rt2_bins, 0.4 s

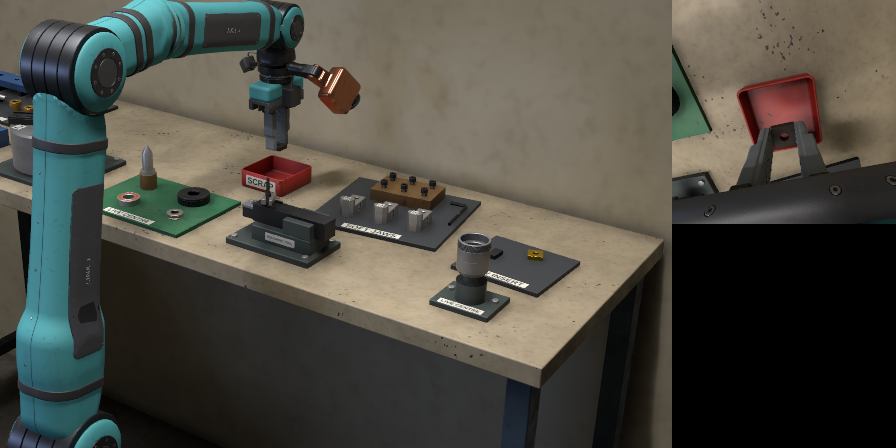R 551 402 947, 0 0 -100, 83 56 0, 25. Base. Camera -114 -1484 1679, 35 84 -41, 93 -38 2

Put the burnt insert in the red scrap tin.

0 126 125 102 128 128 128 255 128 128 128
